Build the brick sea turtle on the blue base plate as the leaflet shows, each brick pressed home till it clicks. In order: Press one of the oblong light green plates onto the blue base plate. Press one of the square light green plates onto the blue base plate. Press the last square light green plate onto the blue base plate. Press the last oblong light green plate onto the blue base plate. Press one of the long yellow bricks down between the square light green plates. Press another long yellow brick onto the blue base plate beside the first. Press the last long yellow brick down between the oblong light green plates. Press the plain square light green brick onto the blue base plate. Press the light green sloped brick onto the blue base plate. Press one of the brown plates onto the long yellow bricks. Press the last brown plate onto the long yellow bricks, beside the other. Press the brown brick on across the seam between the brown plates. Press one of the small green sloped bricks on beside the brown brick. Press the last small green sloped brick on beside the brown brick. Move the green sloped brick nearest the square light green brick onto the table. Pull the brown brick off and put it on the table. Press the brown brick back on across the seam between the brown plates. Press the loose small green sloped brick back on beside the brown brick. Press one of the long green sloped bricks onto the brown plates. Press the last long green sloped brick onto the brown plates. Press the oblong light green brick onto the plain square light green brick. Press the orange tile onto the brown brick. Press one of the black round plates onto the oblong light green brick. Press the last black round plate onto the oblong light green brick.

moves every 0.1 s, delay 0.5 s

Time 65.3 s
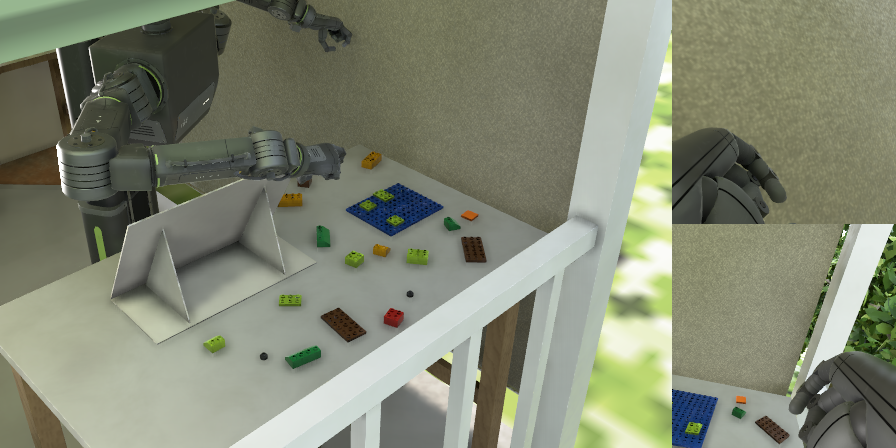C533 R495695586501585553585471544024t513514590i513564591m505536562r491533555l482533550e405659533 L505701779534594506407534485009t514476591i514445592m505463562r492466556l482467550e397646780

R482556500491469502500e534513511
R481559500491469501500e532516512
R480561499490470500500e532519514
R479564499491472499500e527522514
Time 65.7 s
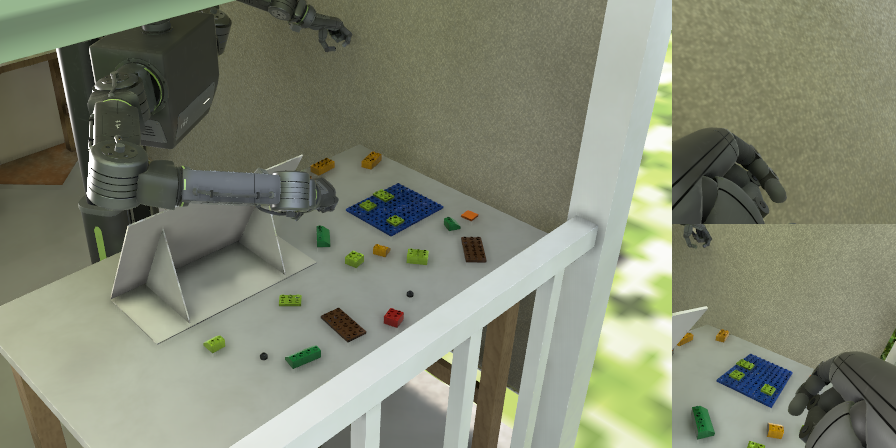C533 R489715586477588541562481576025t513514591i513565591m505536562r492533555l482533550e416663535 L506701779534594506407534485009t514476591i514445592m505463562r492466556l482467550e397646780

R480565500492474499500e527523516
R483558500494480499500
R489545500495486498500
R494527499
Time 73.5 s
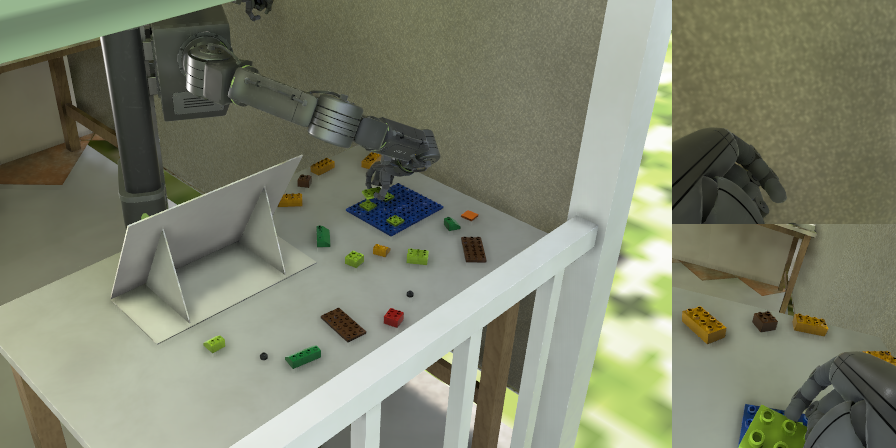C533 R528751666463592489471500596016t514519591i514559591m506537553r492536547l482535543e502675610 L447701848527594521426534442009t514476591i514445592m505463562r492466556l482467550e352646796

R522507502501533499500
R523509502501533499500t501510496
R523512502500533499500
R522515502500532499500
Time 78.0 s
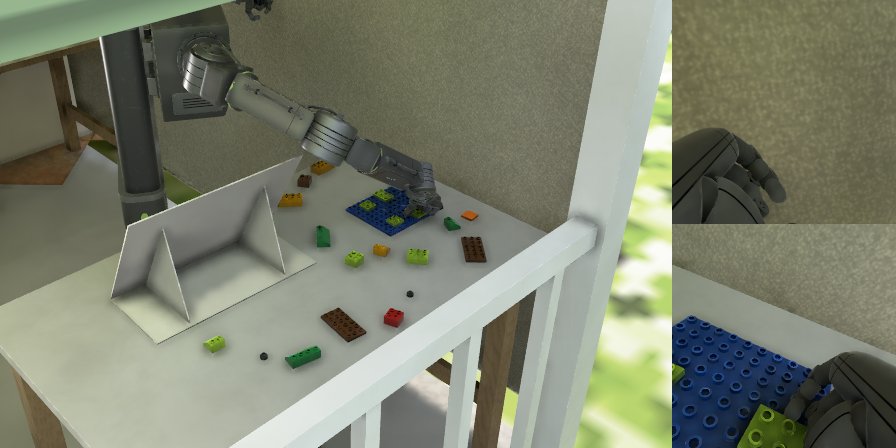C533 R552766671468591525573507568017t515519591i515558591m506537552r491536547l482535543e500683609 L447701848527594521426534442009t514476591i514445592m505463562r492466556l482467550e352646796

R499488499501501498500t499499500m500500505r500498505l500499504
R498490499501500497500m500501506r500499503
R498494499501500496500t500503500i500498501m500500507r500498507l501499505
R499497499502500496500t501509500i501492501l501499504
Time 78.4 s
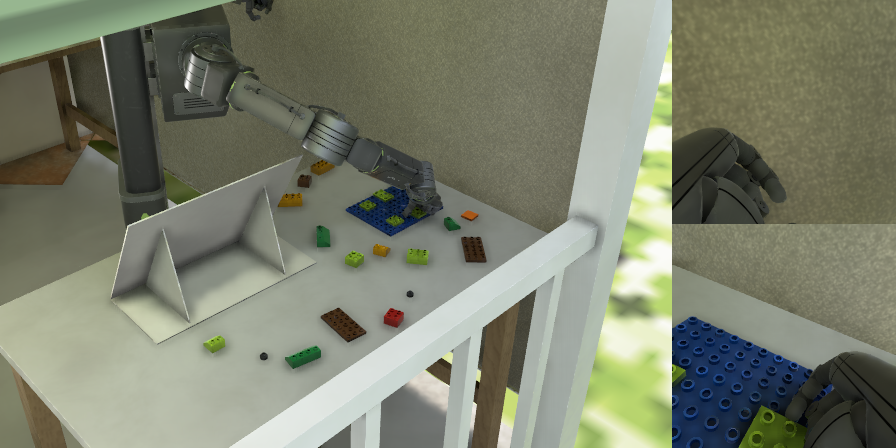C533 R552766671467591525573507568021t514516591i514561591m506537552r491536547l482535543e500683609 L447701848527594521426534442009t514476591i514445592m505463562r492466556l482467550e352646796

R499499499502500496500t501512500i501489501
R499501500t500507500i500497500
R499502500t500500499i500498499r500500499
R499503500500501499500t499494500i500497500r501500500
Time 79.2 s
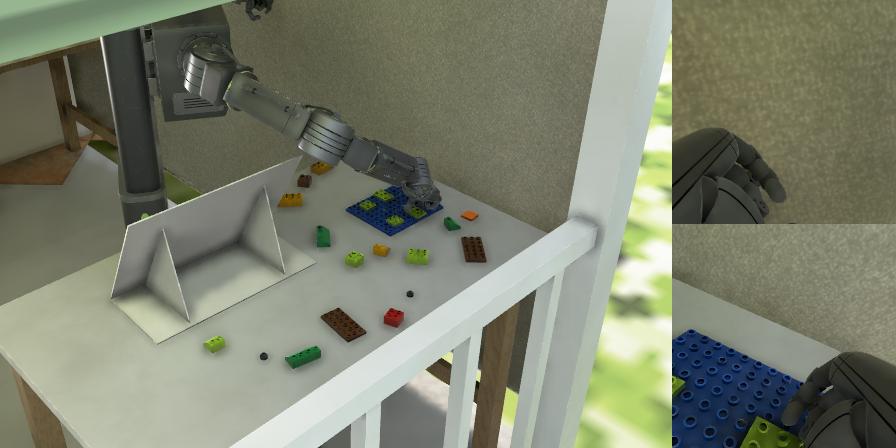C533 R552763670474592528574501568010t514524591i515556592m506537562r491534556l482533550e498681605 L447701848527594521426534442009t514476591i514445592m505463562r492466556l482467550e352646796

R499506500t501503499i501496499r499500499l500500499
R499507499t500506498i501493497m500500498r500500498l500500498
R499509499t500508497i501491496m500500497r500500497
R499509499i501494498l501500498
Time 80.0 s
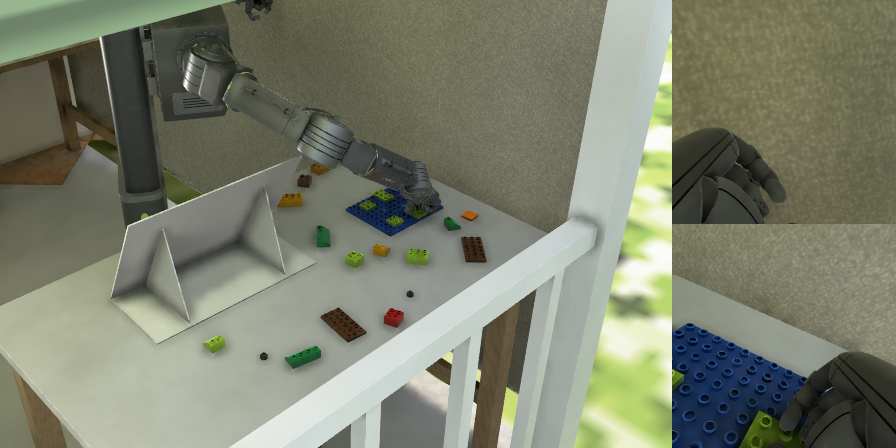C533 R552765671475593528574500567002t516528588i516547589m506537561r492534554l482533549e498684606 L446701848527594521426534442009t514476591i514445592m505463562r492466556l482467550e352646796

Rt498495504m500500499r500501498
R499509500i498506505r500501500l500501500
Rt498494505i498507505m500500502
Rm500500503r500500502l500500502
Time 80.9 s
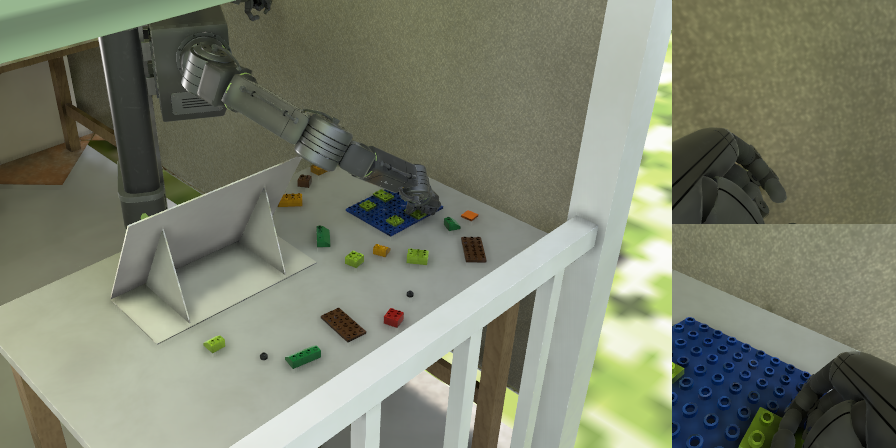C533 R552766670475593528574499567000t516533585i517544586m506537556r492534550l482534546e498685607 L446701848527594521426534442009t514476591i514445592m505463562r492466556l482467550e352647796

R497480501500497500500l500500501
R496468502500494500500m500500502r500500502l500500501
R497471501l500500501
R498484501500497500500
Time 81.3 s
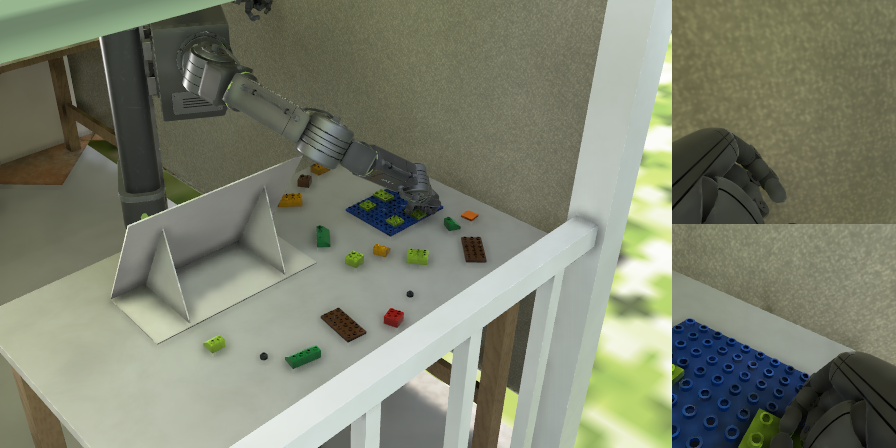C533 R552765670476593528575499567001t515530589i515549590m505537560r492534553l482533548e498683606 L447701848527594521426534442009t514476591i514445592m505463562r492466556l482467550e352647796

Rl501500501
hold
R499500499
Ri500501500
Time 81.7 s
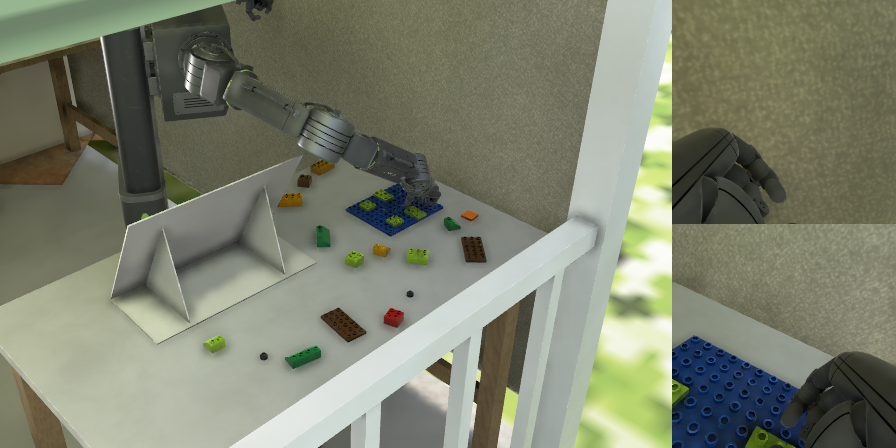C533 R551757671475593527571499570008t515525590i515554591m505536562r492534555l482533549e498678604 L447701848527594521426534442009t514476591i514445592m505463562r492466556l482467550e352646796

Rt500497504i499504505m500500504
Rt500488511i498515512m499502517
Rt500476514i501527513m499520535
Rt499472510i503528507m499546538
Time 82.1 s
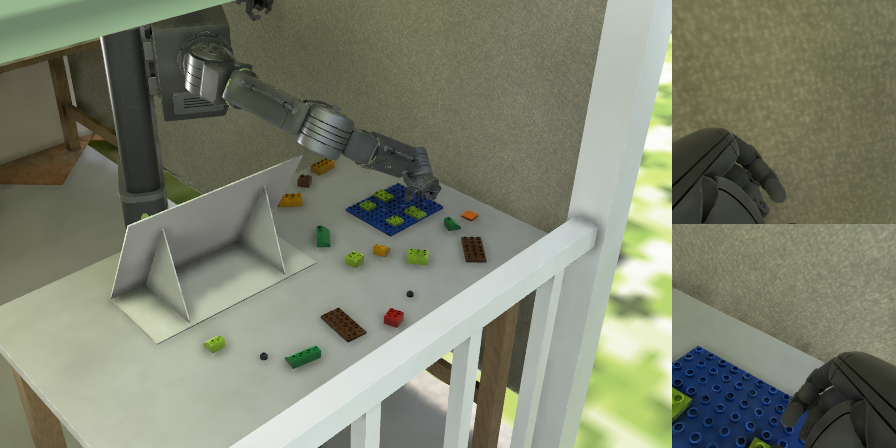C533 R551756671474593526571500571008t515525590i515554591m505536562r492534556l482533550e498677604 L447701848526594521426534442009t514476591i514445592m505463562r492466556l482467550e352646796

Rt499476502m501546525
Rt498487499i505508499m501532508
Rm501516500
hold
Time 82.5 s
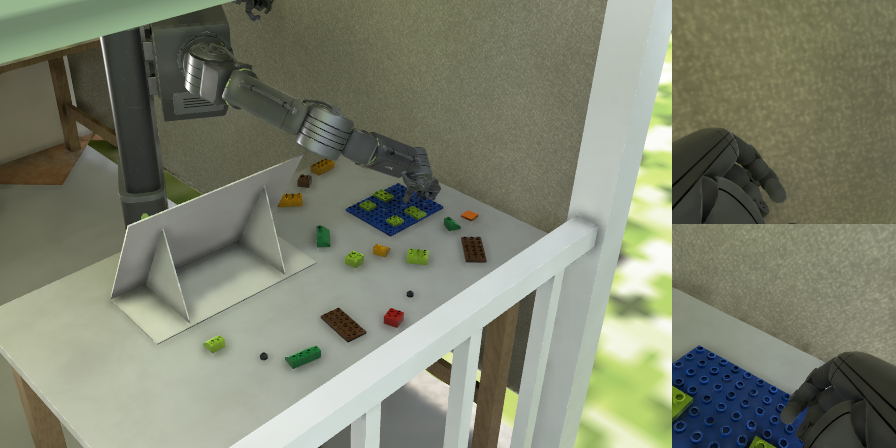C533 R551756671474593526571500571029t515513601i513570604m504539580r492534556l483533550e497677603 L447701848527594521426534442009t514476591i514445592m505463562r492466556l482467550e352646796

Rt500499500
R497498501500498499500t500502501i500497501m500497500
R487490510499488498500t500506502i500499501m500499500
R474483519498478497500t500512503i500496501m500496501r500500499l500500499e505488503
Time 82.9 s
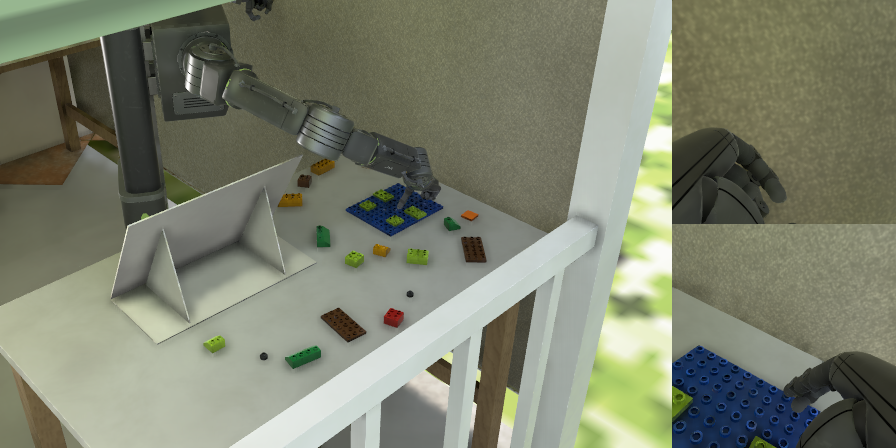C533 R551756671474593526571500571081t513490603i519588605m505585606r492534556l483533550e497677603 L447701848527594521426534442009t514476591i514445592m505463562r492466556l482467550e352646796

R465483526497470496500t500502501i500498500m500498500r499500500l500499500e506489506
R462488527497467496500t500505501i500498501m500496500r500500499l500500499e508494510
R463493526498465495500t500496499i500501500m500500499r500500501l500500501e508498512
R464497525498465495500m500500499e510502516
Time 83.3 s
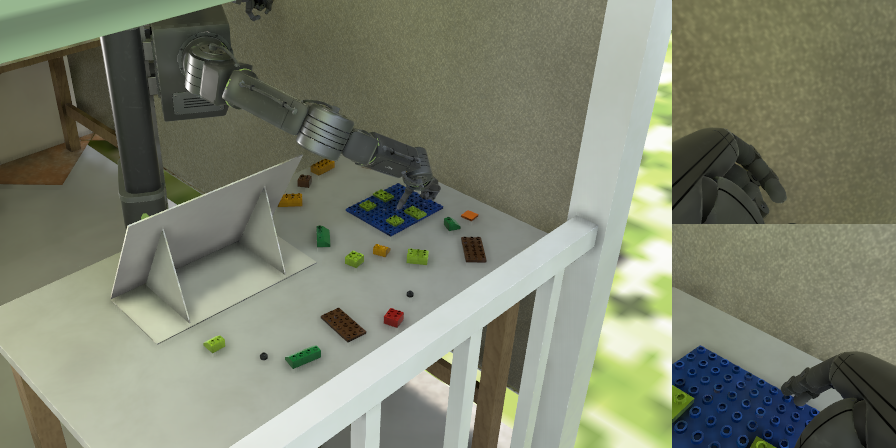C533 R550755672474593525568499574081t513492604i520586605m505587605r492534556l483533550e497677603 L447701848527594521426534442009t514476591i514445592m505463562r492466556l482467550e352646796

R466498523499465495500m500501500e510503517
R466498522499465495500e510503518
R466498519500464495500e510503519
R465498516501465495500e508502516
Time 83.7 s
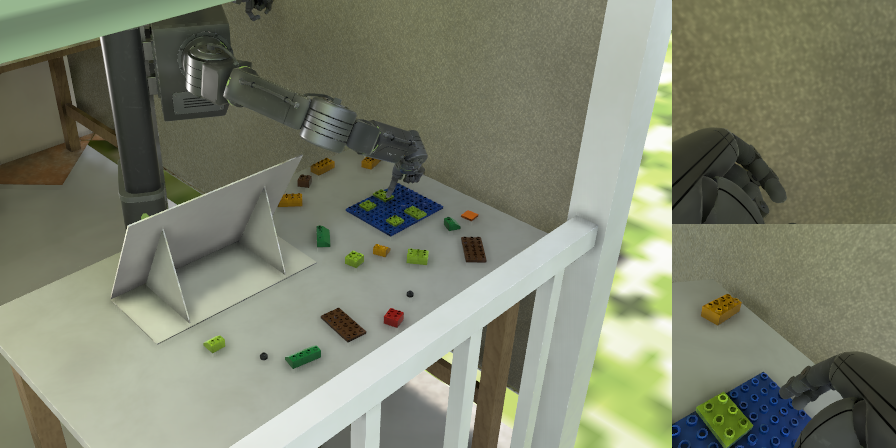C533 R539751680472595513540499591074t513498605i520584606m505584606r492534555l482533549e499674605 L447701848527594521426534442009t514476591i514445592m505463562r492466556l482467550e352646796

R464499512501465496500e507501515
R463499510502465496500
R463499506502465496500
R463500504503465496500
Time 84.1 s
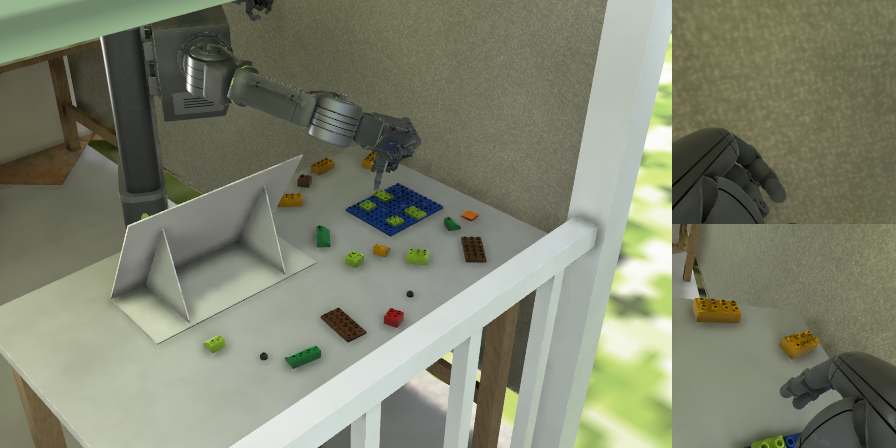C533 R526750688477597499493500600078t513494605i520585606m505585605r492534556l482533550e503674612 L447701848526594521426534442009t514476591i514445592m505463562r492466556l482467550e352646796

R463500500503466496500e504499509
R462501497504466496500e504499509
R461501493504466497500e503499507
R460501491504465497500e503500508
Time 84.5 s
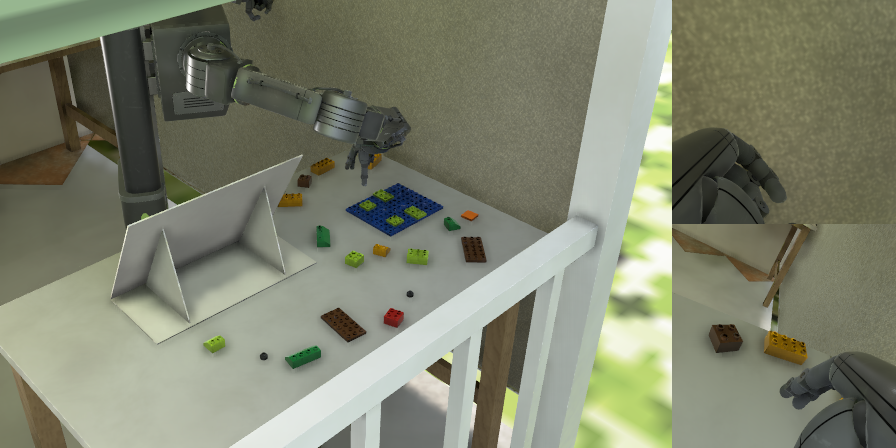C533 R513750692485598492451500587079t513494605i520585606m505585605r492534556l482533550e505675617 L447701848527594521426534442009t514476591i514445592m505463562r492466556l482467550e352646796

R458501490504465498500
R456501489505466498500
R453504488505467499500
R452507487504468500500e503505511
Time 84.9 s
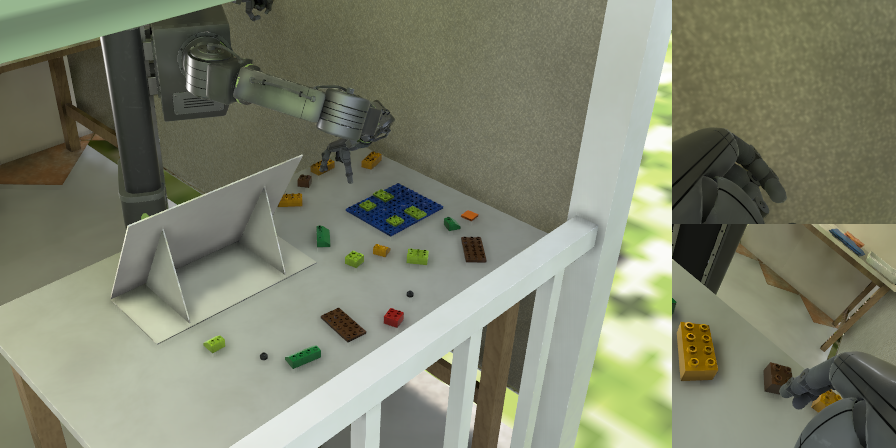C533 R500751692494599492420500559079t513494605i520585606m505585605r492534556l482533550e507675620 L447701848527594521426534442009t514476591i514445592m505463562r492466556l482467550e352646796

R460513490503474500500
R472517492503481500500
R485514496
R493507497
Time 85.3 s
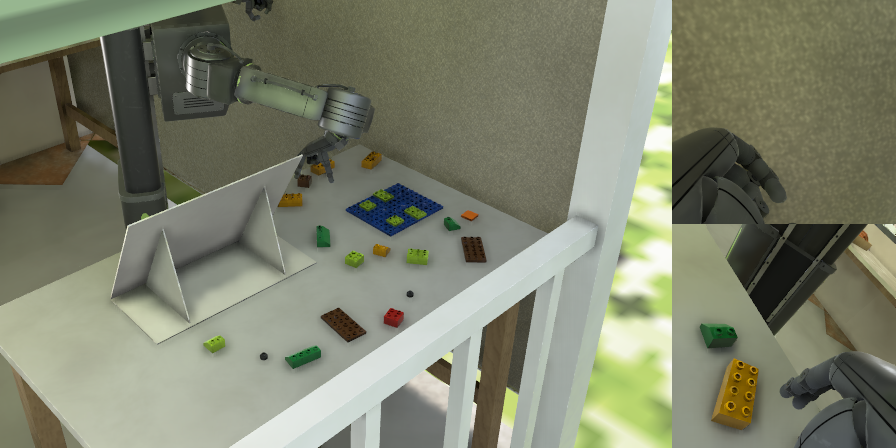C533 R487751689499600496403500526079t513494605i520585606m505585605r492534556l482533550e507675621 L447701848527594521426534442009t514476591i514445592m505463562r492466556l482467550e352646796

hold
hold
R499500499500500500500
R499501499
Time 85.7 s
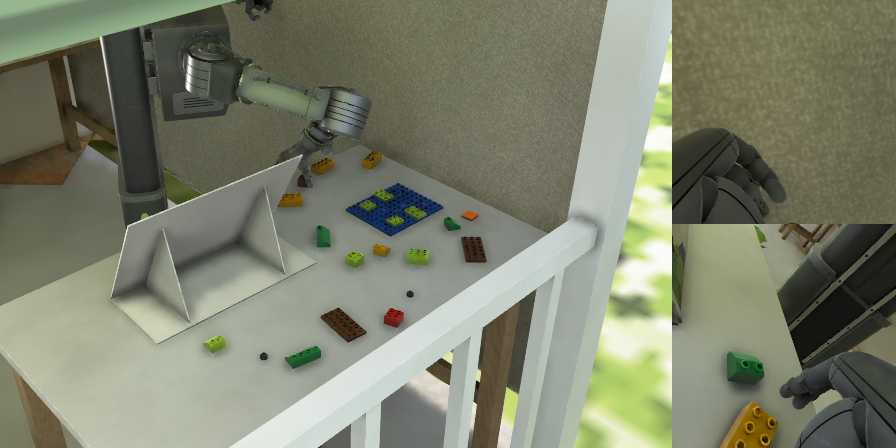C533 R474756686500600500400500495079t513494605i520585606m505585605r492534556l482533550e508678625 L447701848526594521426534442009t514476591i514445592m505463562r492466556l482467550e352646796

R499508499
R499516498
R499518498
R499514498
R499508498
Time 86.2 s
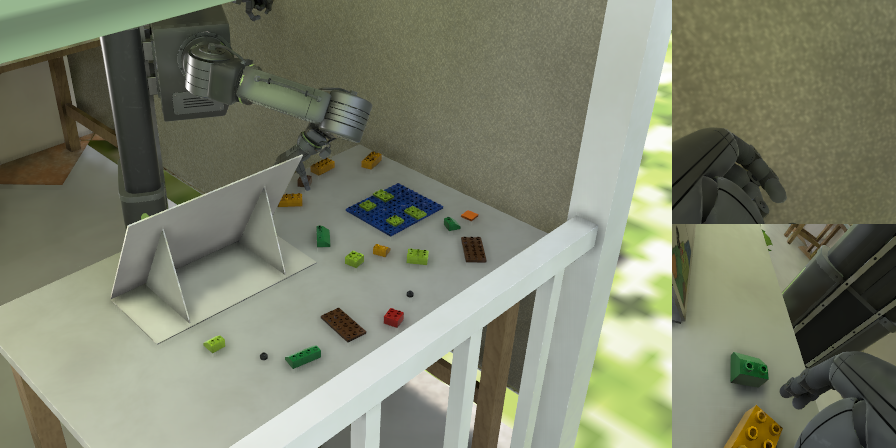C533 R473757686500600500400500494079t513494605i520585606m505585605r492534556l482533550e508679626 L447701848527594521426534442009t514476591i514445592m505463562r492466556l482467550e352646796

hold
hold
hold
Rt500504500i500497500m500495500
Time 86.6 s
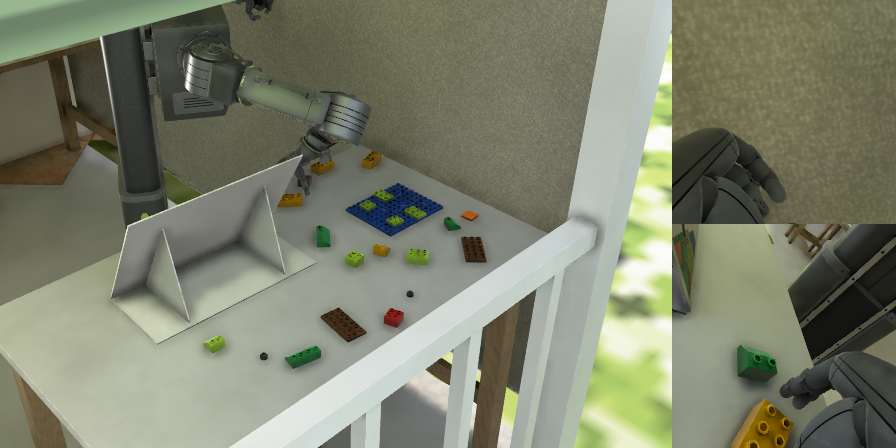C533 R473761685500600500400500494079t513494605i520585606m505585605r492534556l482533550e508682626 L447701848527594521426534442009t514476591i514445592m505463562r492466556l482467550e352646796

hold
Rt500504500m500495500
Rt500503500i500497500m500495500
Rt500504500i500497500m500495500
Ri500497500m500495500
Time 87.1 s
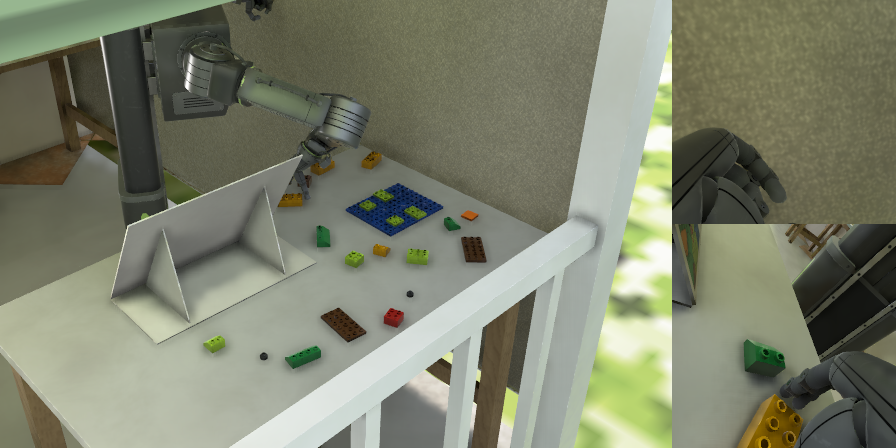C533 R473763685500600500400500494077t513495605i520584606m505584605r492534556l482533550e507683627 L447701848527594521426534442009t514476591i514445592m505463562r492466556l482467550e352646796

Rt500503500i500497500m500495500
Rt500501500i500497500m500499500
Rt500499500m500501500
Ri500497500
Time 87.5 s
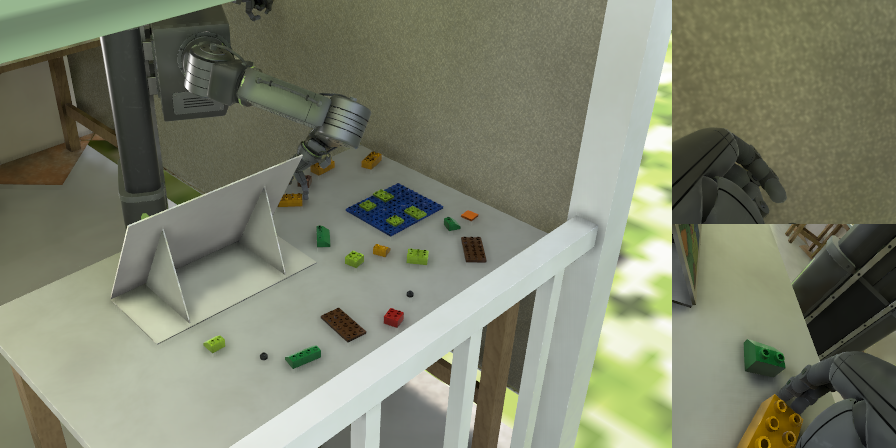C533 R473763685500600500400500494066t513500605i520580606m505577605r492534556l482533550e507683627 L447701848527594521426534442009t514476591i514445592m505463562r492466556l482467550e352646796

hold
Rt500499500i500497500
Ri500497500
hold
Rt500506501i500499500m500497500r500500499
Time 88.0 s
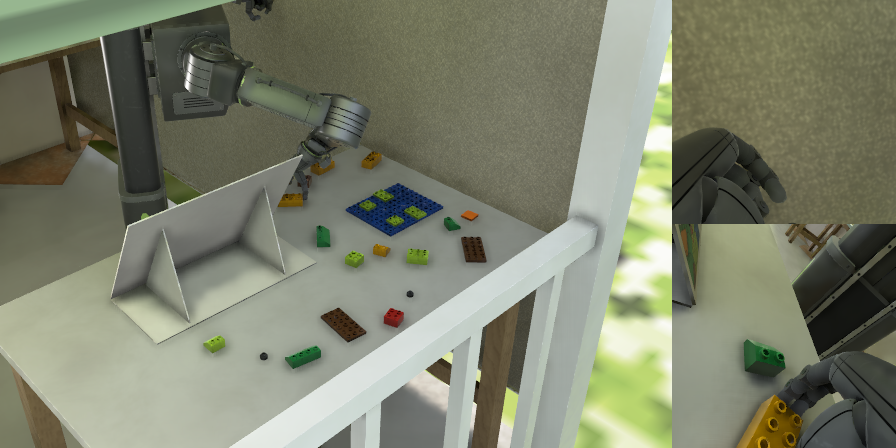C533 R473763685500600500400500494063t513501605i520576606m505576605r492534556l482533550e507683627 L447701848527594521426534442009t514476591i514445592m505463562r492466556l482467550e352646796

Rt501520500i500494500m500491499r500500497l500500498
Rt501532497i499487499m500485497
Rt502534496i499483499m500484497l501500498
Rt502533495i499482498m500483497r500500498l501500498
Ri499482498r500500498
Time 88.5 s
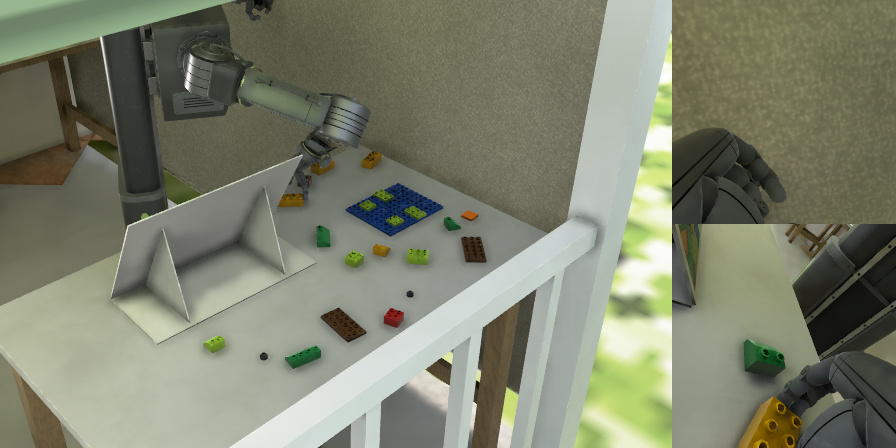C533 R473763685500600500400500494063t513499605i520574606m505576605r492534556l482533550e507683627 L447701848527594521426534442009t514476591i514445592m505463562r492466556l482467550e352646796

Rr500500498l500500498
Rr500500498l500500498
hold
Rr500500498l500500498
R501491499500501500500
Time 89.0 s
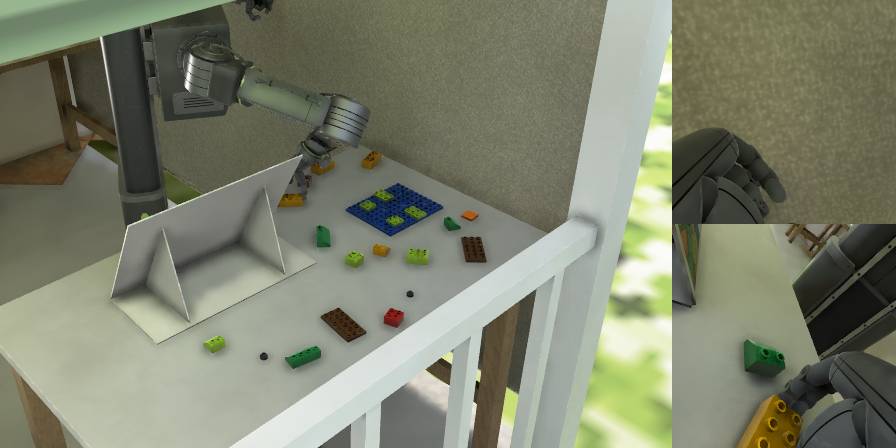C533 R473763685500600500400500494058t513503605i520573605m505574605r492534553l483533548e507683627 L447701848527594521426534442009t514476591i514445592m505463562r492466556l482467550e352646796

R503476499500503500500r500500498l500501498e502484493
R515468495500507500500e500477483
R534470490500514500500e495477472
R550480485500520500500r499501499l500501499e490483466
R558490483500525500500e488490468
R559497483500527500500e489495475
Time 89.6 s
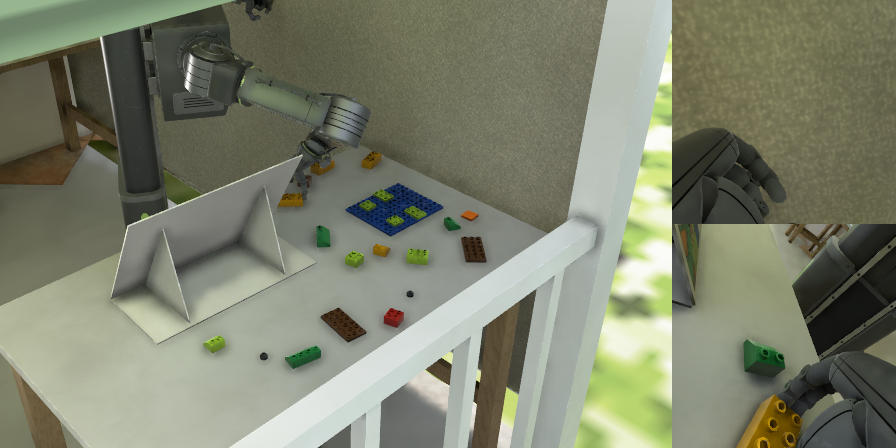C533 R474762685500600500400500495058t513503605i520573605m505573605r492534549l482533544e507681626 L447701848527594521426534442009t514476591i514445592m505463562r492466556l482467550e352646796

R558500483500528500500e490499480
R557501483500528500500r500501499e491499483
R557502483500528499500e493501488
R558503483500528499500e497502495
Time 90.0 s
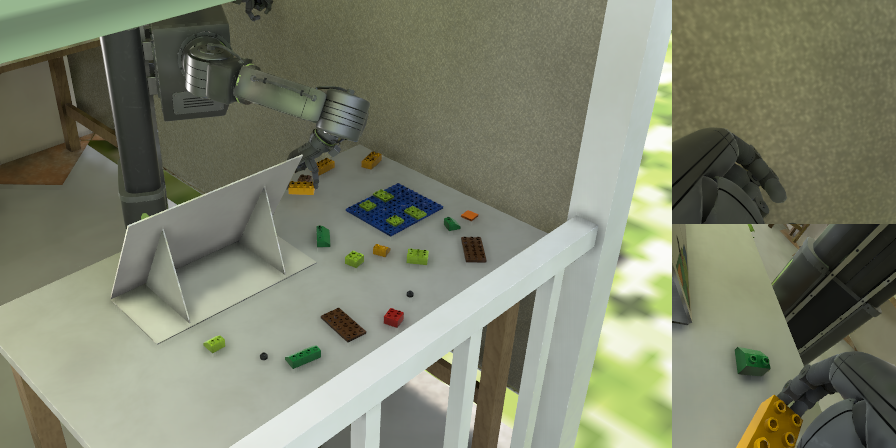C533 R483753683500600500400500509058t513503605i520573605m505573605r492534548l482534543e506676618 L447701848527594521426534442009t514476591i514445592m505463562r492466556l482467550e352646796

R560505483500526499500
R553510485500522499500
R538515489500516499500
R522516493500509499500
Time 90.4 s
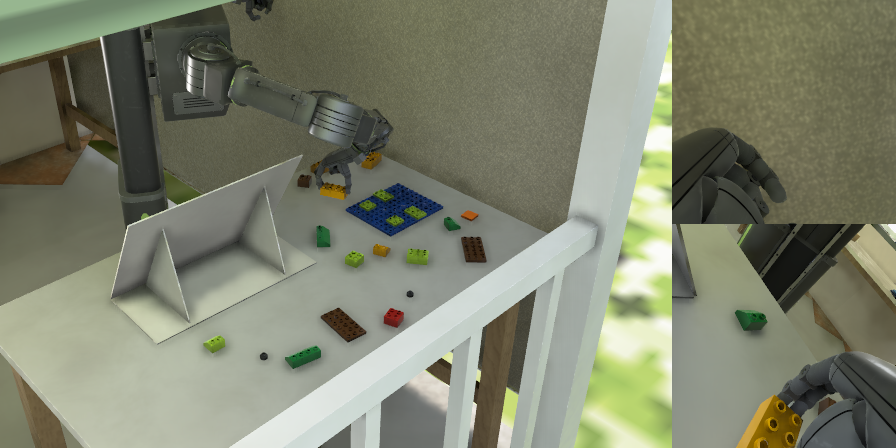C533 R504752677499600500409499541058t513503605i520573605m505573605r491535547l482535543e502674610 L447701848527594521426534442009t514476591i514445592m505463562r492466556l482467550e352646796

R510512496
R504506499
hold
hold
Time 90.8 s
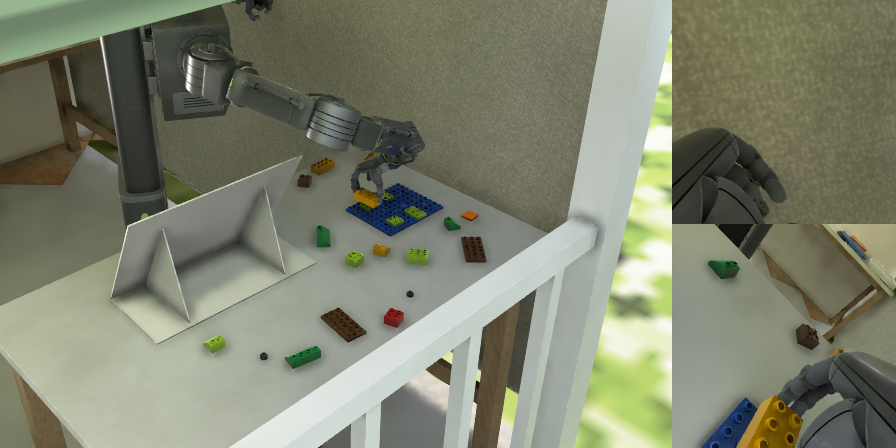C533 R527755671499600500428499570058t513503605i520573605m505573605r491535547l482535543e502677610 L447701848527594521426534442009t514476591i514445592m505463562r492466556l482467550e352646796

R499500499
hold
hold
hold
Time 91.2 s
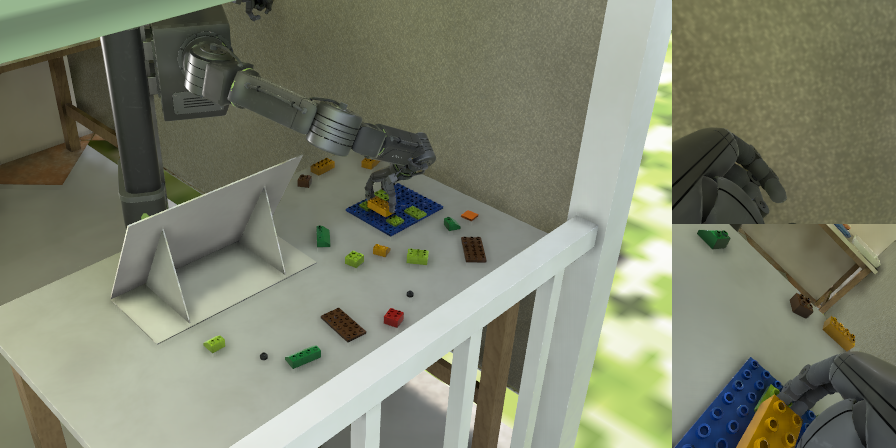C533 R531759670499600500432499573058t513503605i520573605m505573605r491535547l482535543e502679611 L447701848527594521426534442009t514476591i514445592m505463562r492466556l482467550e352646796

R499500500497501497500
R498500500495501495500
R499499500495500495500
R499499500
R499501500
R499502500
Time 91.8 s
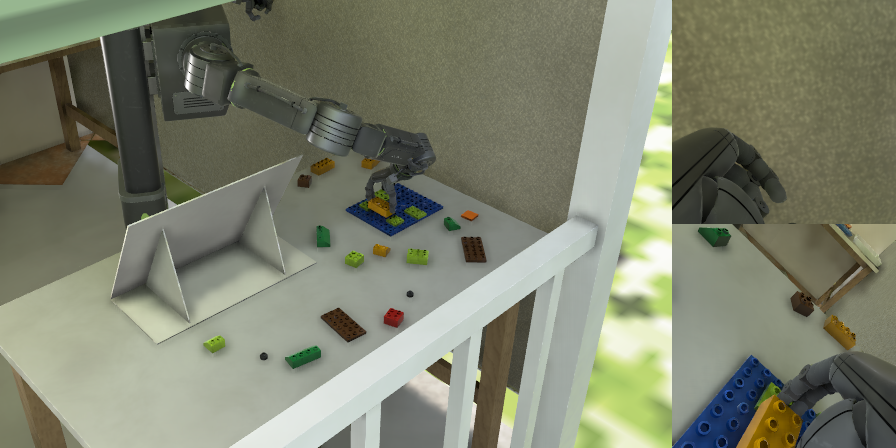C533 R531759670500600500432500573058t513503605i520573605m505573605r491535547l482535543e502679611 L447701848527594521426534442009t514476591i514445592m505463562r492466556l482467550e352646796

R499503499
R499503499
hold
hold
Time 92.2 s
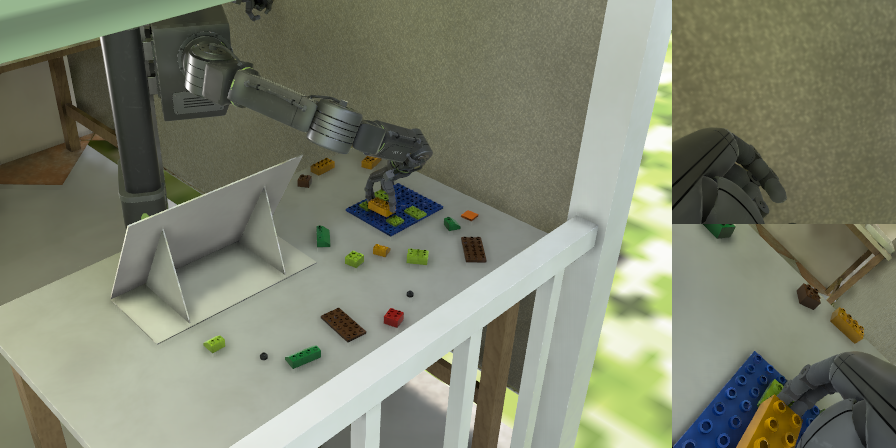C533 R531759670505600495433507574058t513503605i520573605m505573605r491535547l482535543e502678611 L447701848527594521426534442009t514476591i514445592m505463562r492466556l482467550e352646796

R499500500
R498499501
hold
hold
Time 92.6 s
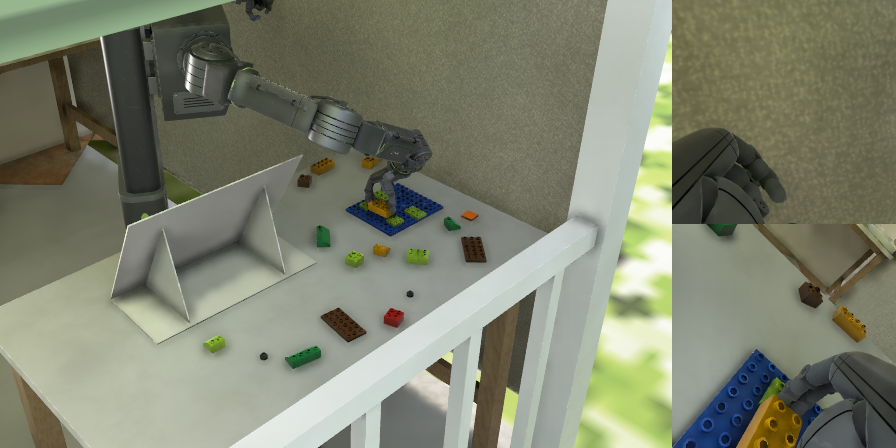C533 R531760670505600495433507573058t513503605i520573605m505573605r491535547l482535543e502678611 L447701848527594521426534442009t514476591i514445592m505463562r492466556l482467550e352646796

R499501499502501502500
R500502499503501503500
R500502499504500503500
R501501500503500502500
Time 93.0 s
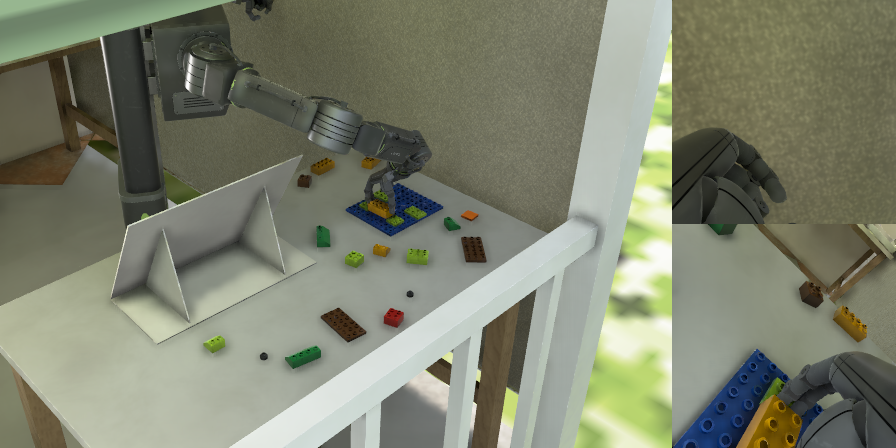C533 R531760670505600495432507573058t513503605i520573605m505573605r491535547l482535543e502678611 L447701848527594521426534442009t514476591i514445592m505463562r492466556l482467550e352646796

R499501499
R498501498
R498501498
R499502499
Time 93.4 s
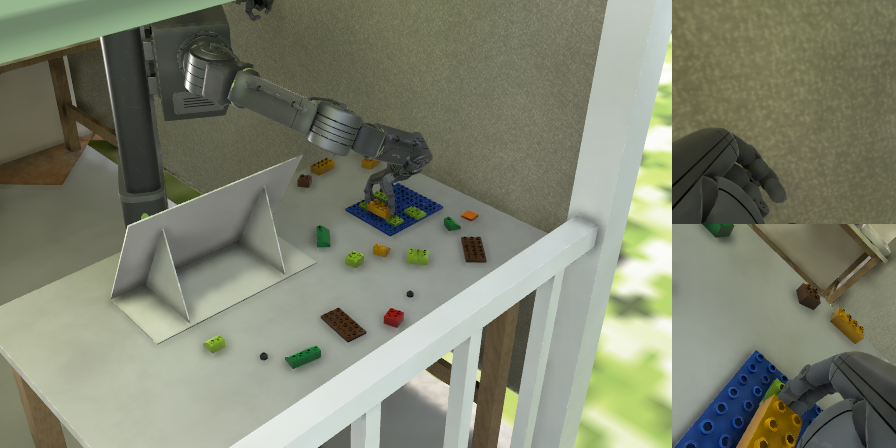C533 R531761670502600498433503574058t513503605i520573605m505573605r491535547l482535543e502680612 L447701848527594521426534442009t514476591i514445592m505463562r492466556l482467550e352646796

R500504499e502500503
R500505499e502500504
R500507499
R500508499
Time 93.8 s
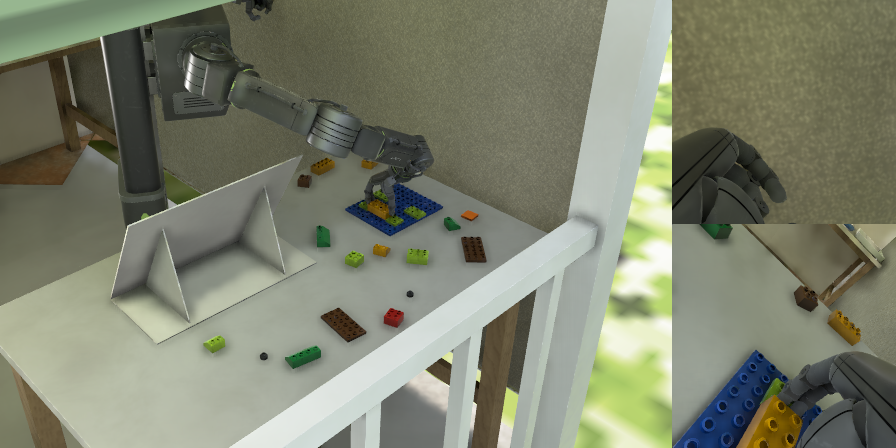C533 R531761670501600499433501574058t513503605i520573605m505573605r491535547l482535543e502680612 L447701848527594521426534442009t514476591i514445592m505463562r492466556l482467550e352646796

R500510499
R500511499
R500512498
hold
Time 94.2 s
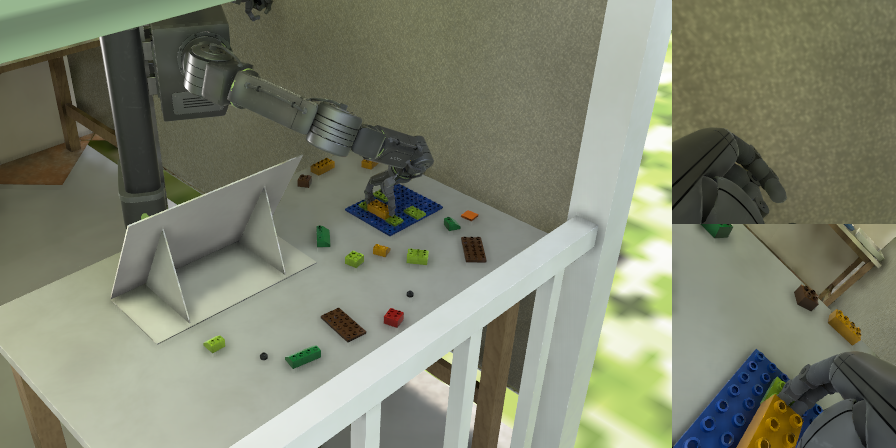C533 R531761670501600499433501574058t513503605i520573605m505573605r491535547l482535543e502680612 L447701848527594521426534442009t514476591i514445592m505463562r492466556l482467550e352646796

hold
R500505499t501527498i499488500m500489499
R499499499500500500500t500509500i500496500m500496500
R499498500t500499500i500501500m500501500
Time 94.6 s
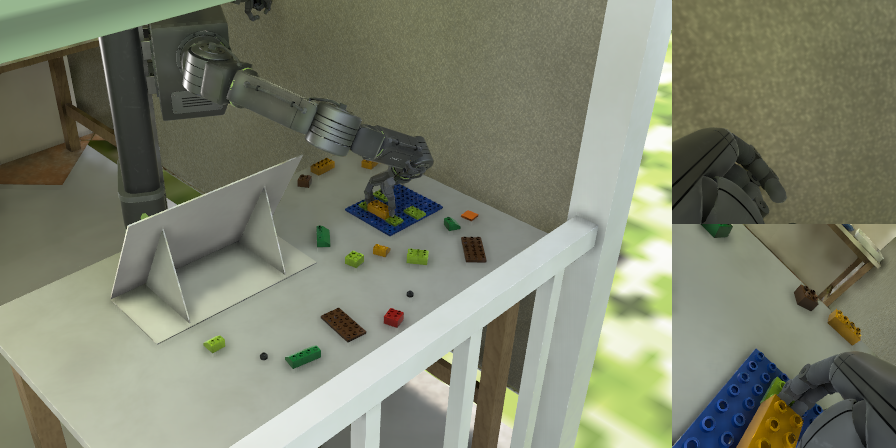C533 R531762670501600500433501574058t513502605i520572605m505572605r491535547l482535543e502680613 L446701848527594521426534442009t514476591i514445592m505463562r492466556l482467550e352646796

Rt500499500i500501500m500501500
R499498500t500498500i500502500m500501500
R499498499t500498500i500502500m500502500
R499497499t500497500i500503500m500503500
R499496499t500498500
